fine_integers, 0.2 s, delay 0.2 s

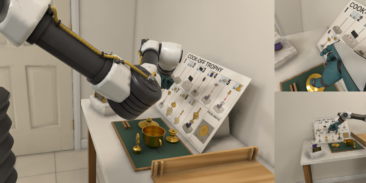R 526 -503 156, 18 41 -90, 89 -46 -3, 50, tips 15 3 124, 15 91 126, 6 44 74, -10 40 66, -22 39 59. Base. Camera -458 -440 498, 94 -1 -34, 1 -100 6
52597,-50291,15612,-24226,-14592,-5471,4957,1454,283,12407,1548,9086,12563,610,4394,7373,-974,4030,6617,-2160,3933,5917,0,0,0

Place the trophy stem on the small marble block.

45196,-57453,13621,-22035,-16469,-5728,4976,1445,230,12418,1547,9070,12564,611,4406,7360,-977,4017,6598,-2144,3933,5919,-7,-9,1
